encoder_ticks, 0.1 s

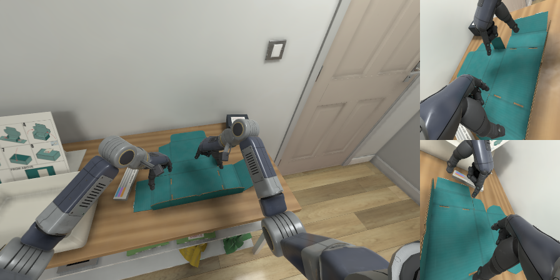R joints 1 39 -12 77 36 -86 -42, 562 -45 107, 2 4 -100, 51 86 4, 69, tips 15 -12 123, 15 101 125, 6 44 74, -10 40 66, -22 39 60. L joints 45 51 -71 99 48 -81 6, 498 134 111, -11 8 -99, -82 55 13, 56, tips 15 1 125, 15 -97 126, 6 -44 75, -10 -40 66, -22 -39 60. Torso joints 592. Base. Camera 118 -8 657, 72 -7 -69, -10 -99 0
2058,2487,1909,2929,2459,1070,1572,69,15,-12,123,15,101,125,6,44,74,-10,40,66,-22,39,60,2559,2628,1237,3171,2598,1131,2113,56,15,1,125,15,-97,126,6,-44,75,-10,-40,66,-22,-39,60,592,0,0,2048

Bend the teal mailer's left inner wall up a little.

2057,2409,1895,2987,2441,1078,1570,70,15,-12,123,15,105,123,6,44,74,-10,40,66,-21,39,60,2623,2603,1229,3195,2605,1145,2060,43,15,-9,115,15,-87,120,6,-44,75,-10,-40,66,-22,-39,60,592,0,0,2048
